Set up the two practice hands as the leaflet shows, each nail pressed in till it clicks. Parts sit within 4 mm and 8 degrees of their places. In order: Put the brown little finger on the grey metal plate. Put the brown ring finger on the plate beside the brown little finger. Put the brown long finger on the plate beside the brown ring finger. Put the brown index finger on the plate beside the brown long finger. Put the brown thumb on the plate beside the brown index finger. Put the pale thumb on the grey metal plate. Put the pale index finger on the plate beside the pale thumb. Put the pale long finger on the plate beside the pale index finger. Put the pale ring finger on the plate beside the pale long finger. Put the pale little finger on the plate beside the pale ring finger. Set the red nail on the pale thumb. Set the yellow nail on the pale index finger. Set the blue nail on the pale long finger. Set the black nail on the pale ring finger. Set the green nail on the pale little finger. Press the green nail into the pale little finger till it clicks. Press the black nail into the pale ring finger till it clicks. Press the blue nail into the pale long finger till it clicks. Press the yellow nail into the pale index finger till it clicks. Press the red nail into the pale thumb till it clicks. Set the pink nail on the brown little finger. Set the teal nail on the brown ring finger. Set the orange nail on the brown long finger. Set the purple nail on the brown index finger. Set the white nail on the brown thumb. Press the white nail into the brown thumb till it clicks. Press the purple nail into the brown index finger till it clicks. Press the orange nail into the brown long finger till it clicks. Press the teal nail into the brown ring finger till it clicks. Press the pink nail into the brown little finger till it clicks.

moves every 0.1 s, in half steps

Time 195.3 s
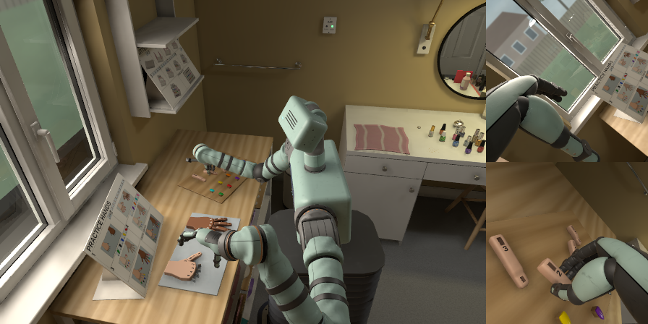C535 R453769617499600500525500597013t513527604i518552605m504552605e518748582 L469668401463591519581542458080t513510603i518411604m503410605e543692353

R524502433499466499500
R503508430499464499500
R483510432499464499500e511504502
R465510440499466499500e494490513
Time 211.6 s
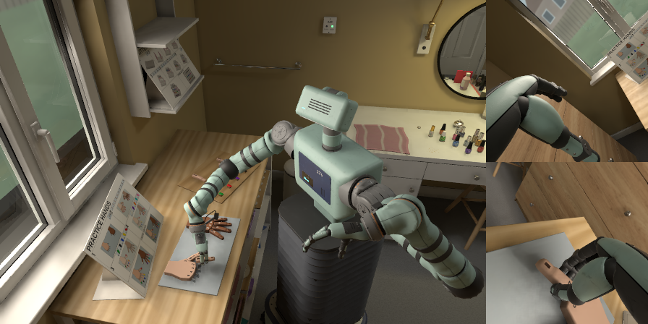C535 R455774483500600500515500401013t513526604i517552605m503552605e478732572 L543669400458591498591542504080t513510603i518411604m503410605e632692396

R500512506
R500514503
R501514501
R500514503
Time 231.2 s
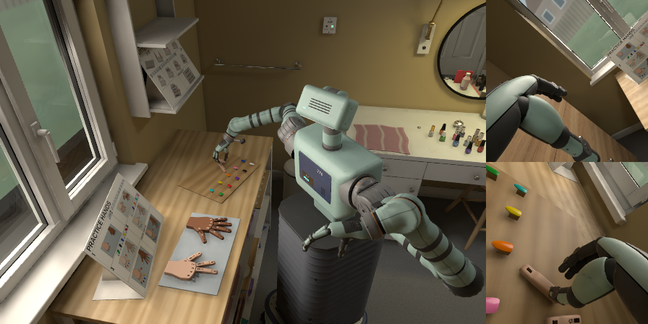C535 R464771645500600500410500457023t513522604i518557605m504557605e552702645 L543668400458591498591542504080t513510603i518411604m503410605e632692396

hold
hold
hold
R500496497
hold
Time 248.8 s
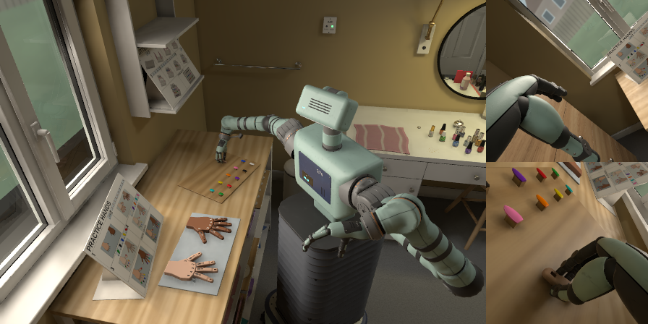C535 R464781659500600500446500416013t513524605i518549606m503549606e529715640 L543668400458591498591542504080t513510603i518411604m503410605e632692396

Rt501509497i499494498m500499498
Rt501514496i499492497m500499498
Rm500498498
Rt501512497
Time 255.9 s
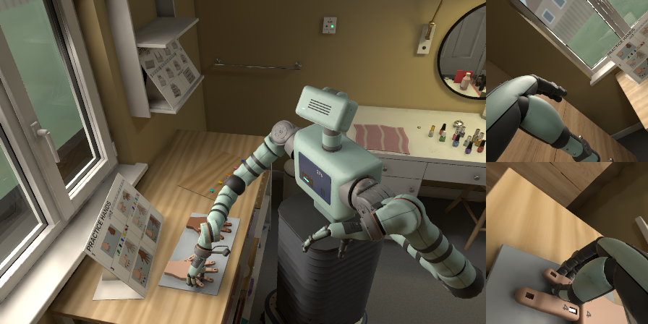C535 R450780462500600500436500423011t512526604i518549606m503551605e485738551 L543669400458591498591542504080t513510603i518411604m503410605e632692396

hold
Rt501509498i500495499
Rt500503499i500498499m500499499
Rt500499500i500501500m500501500
Rt500499500m500501500
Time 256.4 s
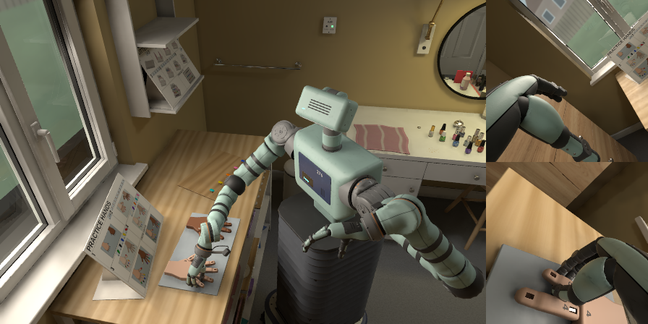C535 R450780462500600500436500424013t512525604i518550606m503552605e485738551 L543669400458591498591542504080t513510603i518411604m503410605e632692396

Rt500498500i500502500m500502500
Rt500498500i500502500m500503500
Rt500497500i500503500m500503500
hold
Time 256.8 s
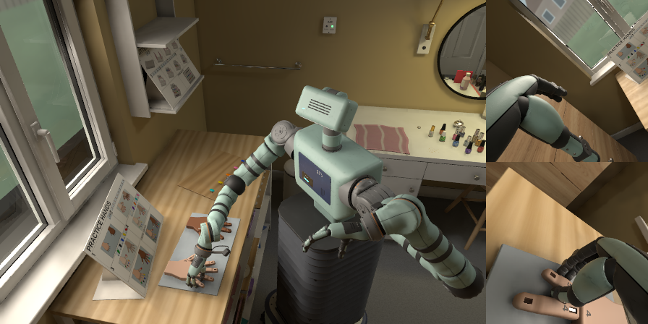C535 R450780462500600500436500424018t512523604i518553606m503555605e485738551 L543669400458591498591542504080t513510603i518411604m503410605e632692396

hold
Ri500501500
hold
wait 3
R500484503
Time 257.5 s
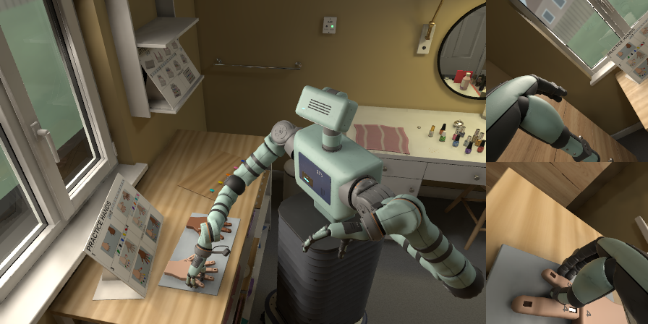C535 R450780462500600500436500424020t512522604i518554606m503556606e485738551 L543669400458591498591542504080t513510603i518411604m503410605e632692396

R502468504
R502454515t501501500i500502500
R506448532
R512458562499498499500
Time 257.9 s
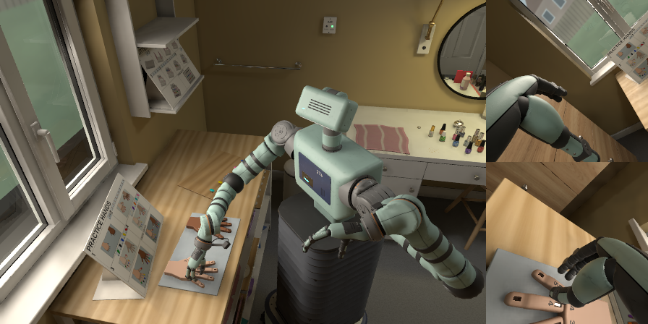C535 R451772465500600500436500424020t512522604i518555606m503556606e483737555 L543669400458591498591542504080t513510603i518411604m503410605e632692396

R515470588
R519480602500498500500
R519486605500496500500
R521490606
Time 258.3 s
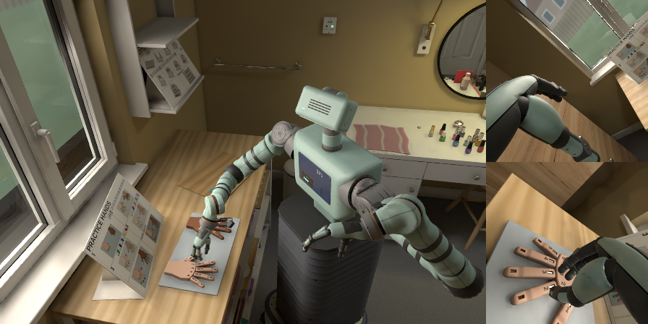C535 R454767486499600499437498422020t512523604i518556606m503556606e484739576 L543668400458591498591542504080t513510603i518411604m503410605e632692396

R521492606501498499500
R518494607500496500500
R518496607
R521496606501498499500
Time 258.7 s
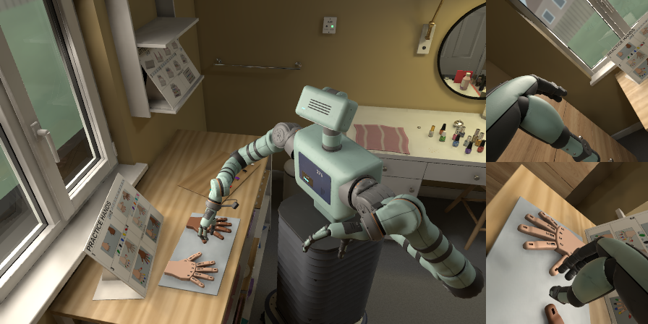C535 R458765509498600498439498421020t512523604i518556606m503556606e490736599 L543669400458591498591542504080t513510603i518411604m503410605e632692396

R519496608501496499500
R519498608
R521500606500498500500e558446594
R521500606500498500500e565438590
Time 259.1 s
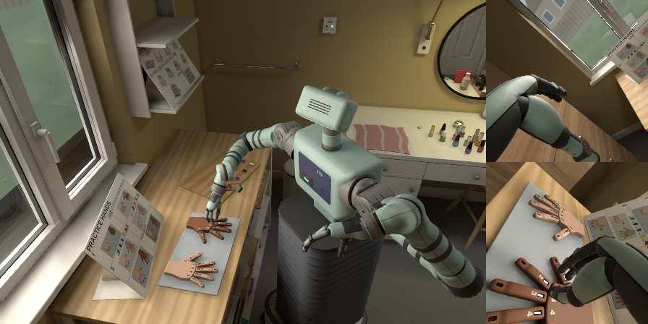C535 R463765533498600498441498420020t512523604i518556606m503556606e501725622 L543668400458591498591542504080t513510603i518411604m503410605e632692396

R518500607500496500500e567428581
R519502605e567422570
R521504606500498500500e567416560
R519504605500498500500e568418550
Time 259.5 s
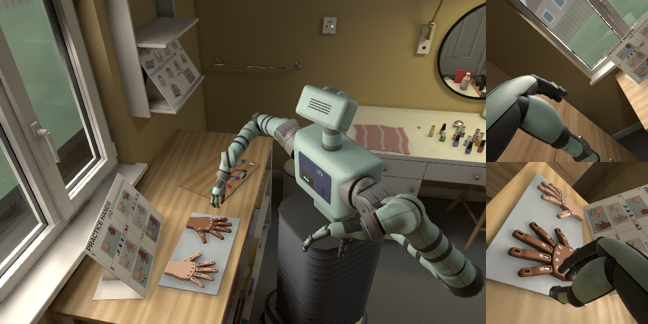C535 R467766556498600497443497418020t512523604i518556606m503556606e517708638 L543669400458591498591542504080t513510603i518411604m503410605e632692396

R519504605500498500500e568422538
R519506608500498500500e566432529
R518506607500498500500e566450521 Le500498500
R518506604500498500500e570476514 Le500498500
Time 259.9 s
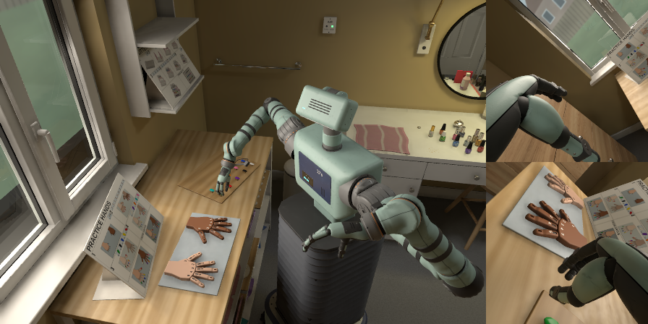C535 R471767579498600496444496417020t512523604i518556606m503556606e532694645 L543669400458591498591542504080t513510603i518411604m503410605e632692396

R519508602503498500500e573498508
R516508591503498500500
R513506576500498500500
R510504555
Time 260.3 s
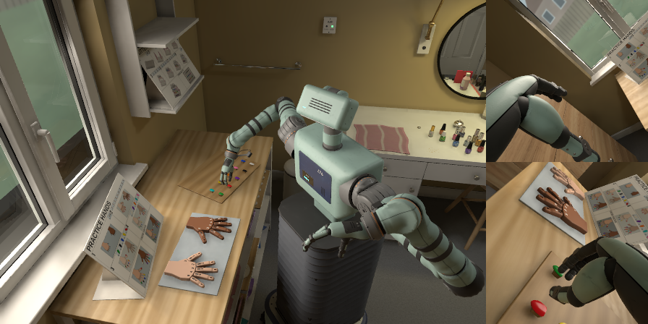C535 R474769598498600496446496416020t512523604i518556606m503556606e546696646 L543668400458591498591542504080t513510603i518411604m503410605e632692396

R507502538
R504500520
R500498506
hold
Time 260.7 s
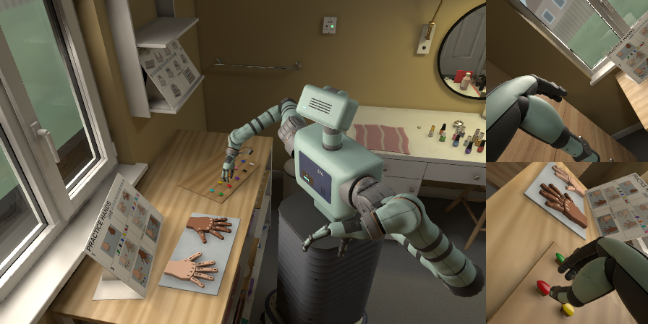C535 R475769603498600497446496416020t512523604i518556606m503556606e549697646 L543668400458591498591542504080t513510603i518411604m503410605e632692396

hold
hold
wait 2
R500498497
hold
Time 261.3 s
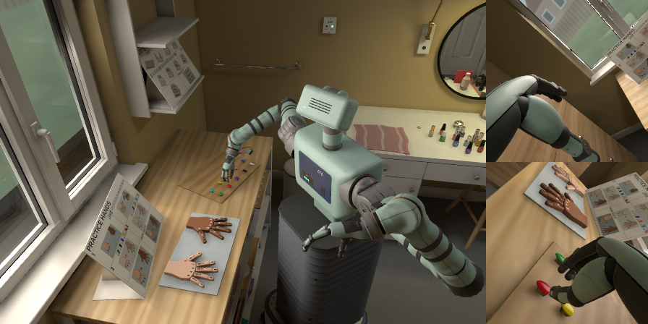C535 R475769603499600497446496416020t512523604i518556606m503556606e549697646 L543668400458591498591542504080t513510603i518411604m503410605e632692396

hold
hold
R501508501500498500500t500497500i500503500m501504500
R500520500
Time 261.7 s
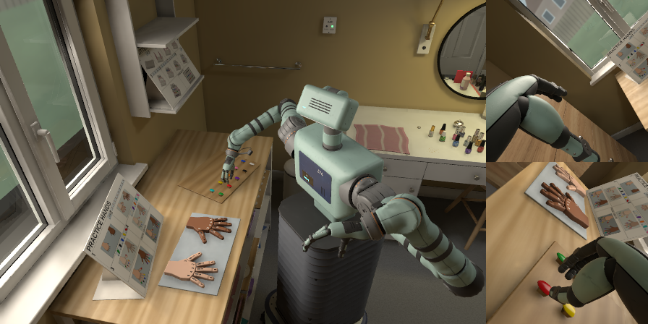C535 R475771603499600497447496416023t512522604i518557606m503558606e549697646 L543668400458591498591542504080t513510603i518411604m503410605e632692396

R500530500500498500500
R500534500m500501500
R500530500
R501520501
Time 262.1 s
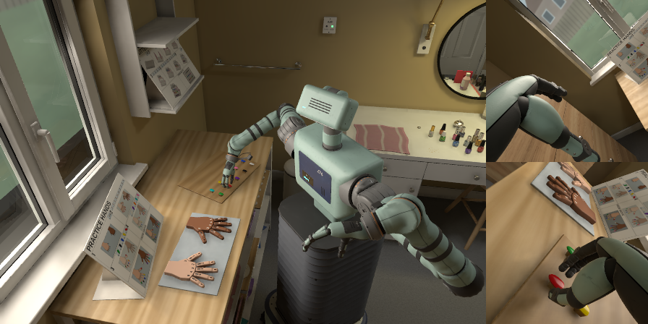C535 R475778603499600497447496415026t512520604i518559606m504559606e548703645 L543668400458591498591542504080t513510603i518411604m503410605e632692396

R503508500
hold
R500498500
hold
Rt500503500i500495500m500497500
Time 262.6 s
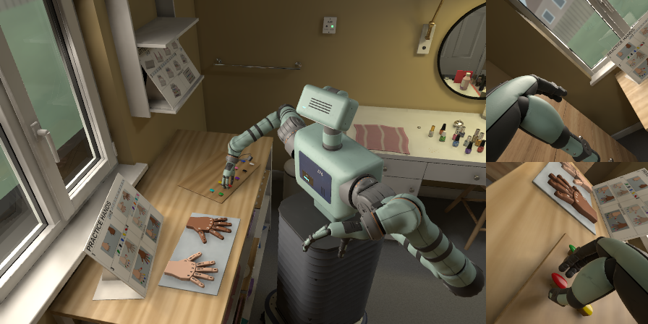C535 R475779603499600497447496415026t512520604i518559606m504559606e548704645 L543668400458591498591542504080t513510603i518411604m503410605e632692396

Rt500505500i500493500m500494500
Ri500493500
Rt500504500i500493499m500494499
Rt500504500i500493499m500494499
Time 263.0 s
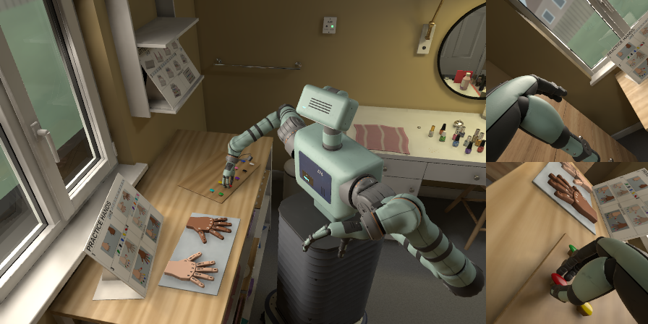C535 R475779603499600497447496415013t512525604i518550606m504552605e548704645 L543668400458591498591542504080t513510603i518411604m503410605e632692396

Rt500504500i500494500m500495500
Rt500499500i500499500m500496500
Rt501503499i499497499m500500499
Rt501506498i499496498m500500499
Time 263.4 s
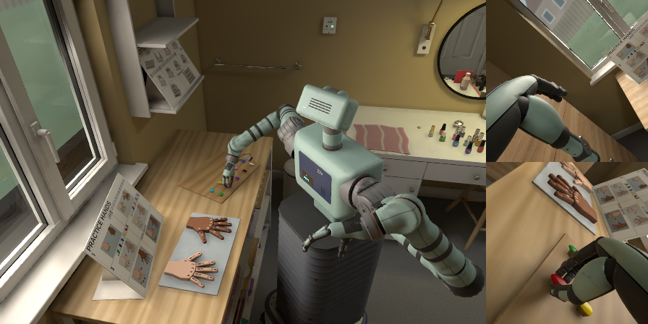C535 R475779603499600497447497415011t513525605i518548606m504550605e548704645 L543668400458591498591542504080t513510603i518411604m503410605e632692396

hold
Rm500499500
hold
hold
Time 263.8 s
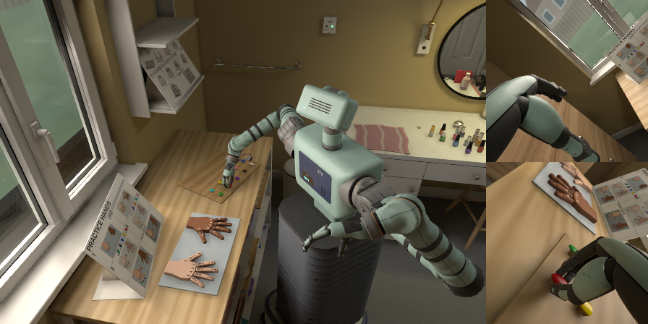C535 R475779603499600497447496415010t513527604i518549606m504550605e548704645 L543668400458591498591542504080t513510603i518411604m503410605e632692396

R501484501
R501468499500498500500
R496456486500492500500
R491450468500484500500
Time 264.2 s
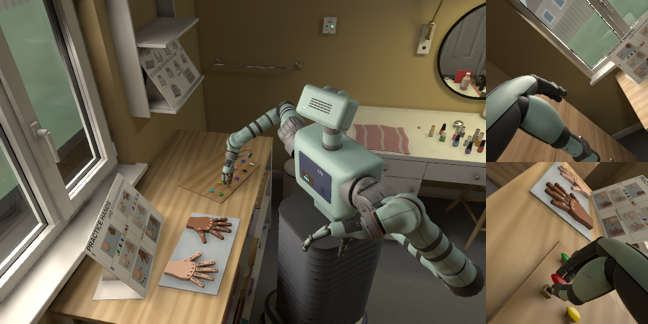C535 R475772601499600497451497413010t513526604i518549606m504550605e547700646 L543668400458591498591542504080t513510603i518411604m503410605e632692396

R485458441500476500500
R476470415500470500500e425484498
R473482401500466500500e404490490 Le500502500
R474488397499464501500t499504499m500498499e400498481
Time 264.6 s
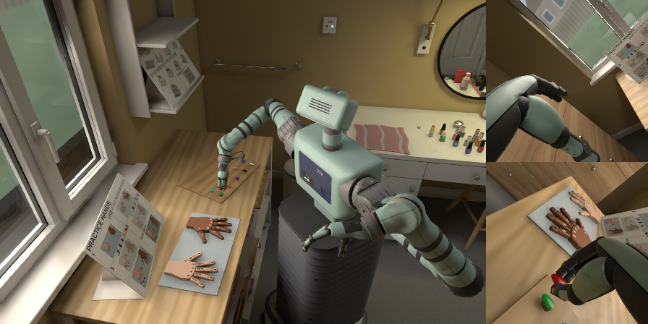C535 R469767581499600497473497404010t513526604i518549606m504550605e531696645 L543668400458591498591542504080t513510603i518411604m503410605e632692396

R474490397497464500500
R474492400499464499500
R474494400499464501500
R474496397499466501500
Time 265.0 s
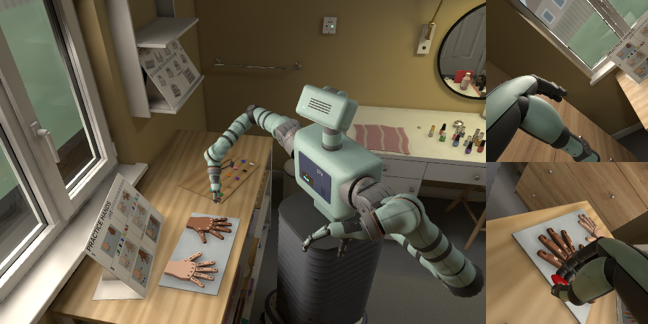C535 R464766559500600497500497400010t511526604i518548605m503550605e509700637 L543668400458591498591542504080t513510603i518411604m503410605e632692396

R474498397499466501500
R474498397497464500500
R474500397497464500500
R475504398499464501500
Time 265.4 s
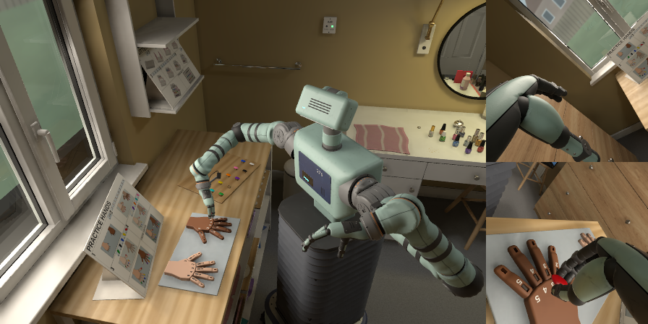C535 R457767536501600497528496404010t511526604i518548605m503550605e491714620 L543668400458591498591542504080t513510603i518411604m503410605e632692396

R475506398499466501500
R475506398499466501500
R477508399499466501500t501505499
R477508405500466503500
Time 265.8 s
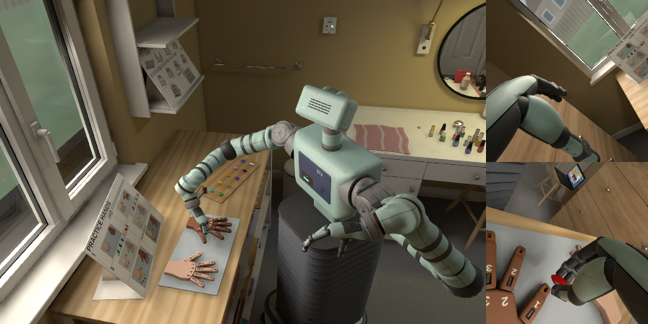C535 R452770513503600497553496415010t511526604i518548605m503550605e478722595 L543669400458591498591542504080t513510603i518411604m503410605e632692396

R479508418500472503500
R483506432499478501500
R487504451499484501500
R492502469500488503500
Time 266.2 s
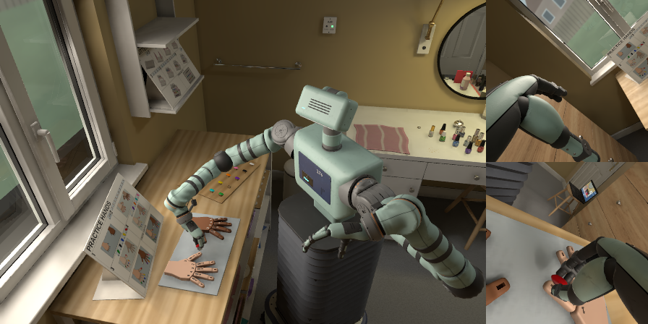C535 R448772499503600498566496425010t512526604i518548605m503550605e473723574 L543669400458591498591542504080t513510603i518411604m503410605e632692396

R498500485
hold
hold
hold
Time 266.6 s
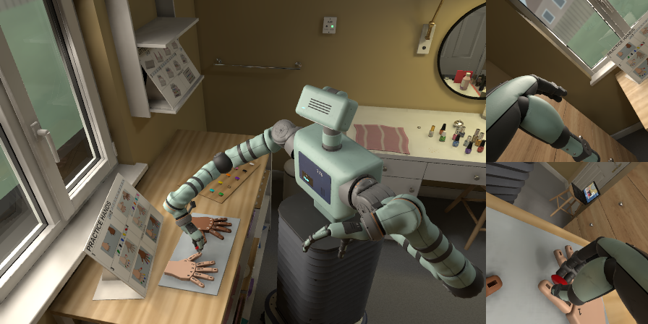C535 R448772497502600498567497426010t512526604i518548605m503550605e472722571 L543669400458591498591542504080t513510603i518411604m503410605e632692396

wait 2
R502498504
hold
R502496504
hold
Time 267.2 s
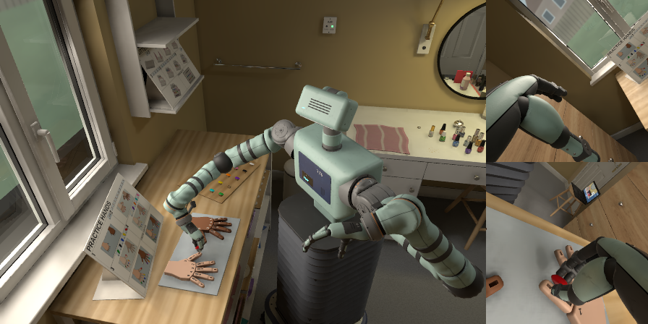C535 R448772498502600498567497426010t512526604i518548605m503550605e472723572 L543669400458591498591542504080t513510603i518411604m503410605e632692396

hold
R501500501500502500500
R501502501500504500500
R503504500500506500500
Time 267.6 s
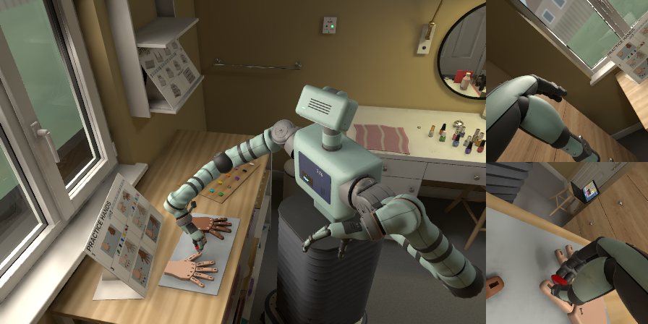C535 R448772498502600498566497425010t512526604i518548605m503550605e472723572 L543669400458591498591542504080t513510603i518411604m503410605e632692396

R503506500500508500500
R504506501500508500500
R503506500500506500500
R501510501500504500500
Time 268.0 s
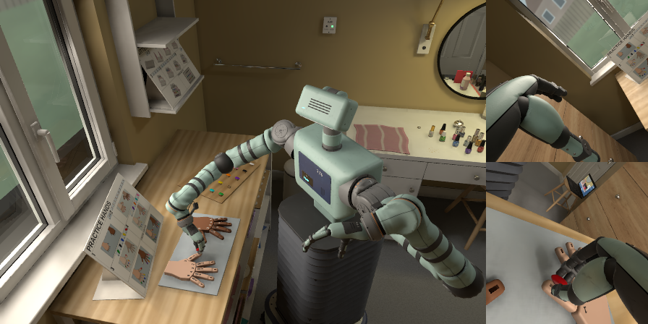C535 R448774497502600498562497421010t512526604i518548605m503550605e473724573 L543669400458591498591542504080t513510603i518411604m503410605e632692396

R503512503
R501512501500502500500
R501510501
R501506501
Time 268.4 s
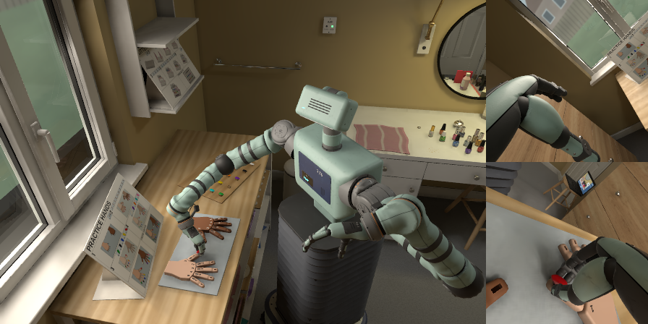C535 R448778497502600498561497420010t512526604i518548605m503550605e474726572 L543669400458591498591542504080t513510603i518411604m503410605e632692396

R500504503
Rt502505499
hold
hold
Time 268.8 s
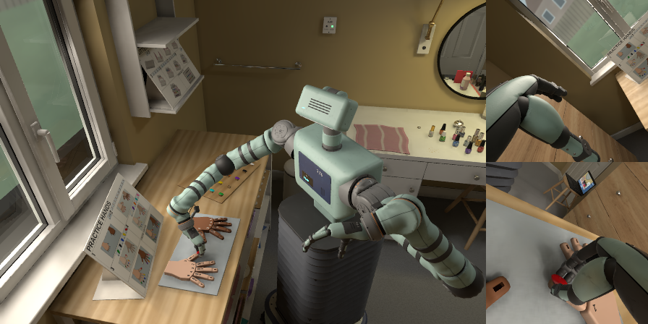C535 R448779497502600498561497420010t512526604i518548605m504550605e474726572 L543669400458591498591542504080t513510603i518411604m503410605e632692396

R501498501
hold
hold
Rt500504499i500497499m500499500
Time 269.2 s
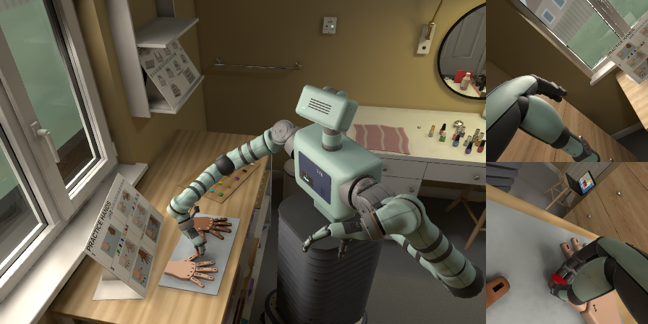C535 R448779497502600498561497420010t513526604i518548605m504550605e474726572 L543669400458591498591542504080t513510603i518411604m503410605e632692396

Rt500501500i500499500
Rt500499500i500501500m500501500
Rt500499500i500501500m500502500
Rt500498500i500502500m500503500
